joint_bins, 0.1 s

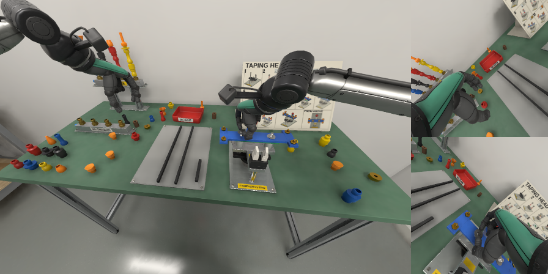R joints 106 44 -85 117 67 -77 60, 506 -58 137, 0 0 -100, 96 26 0, 9, tips 17 30 106, 18 63 108, 6 45 64, -10 42 58, -21 41 52. L joints 118 74 -86 108 86 -76 26, 527 305 215, -1 1 -100, -99 17 1, 56, tips 15 -11 125, 24 -82 126, 6 -82 125, -10 -40 66, -22 -39 59. Torso joints 206. Base. Head 7 31. Camera 164 11 408, 75 10 -65, 12 -99 -2

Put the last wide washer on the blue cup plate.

128 128 128 129 128 128 129 20 128 127 129 128 128 129 128 128 129 128 128 128 128 128 128 128 128 128 128 128 128 128 150 128 128 128 128 128 128 128 128 128 128 128 128 128 128 128 128 128 128 128 128 128
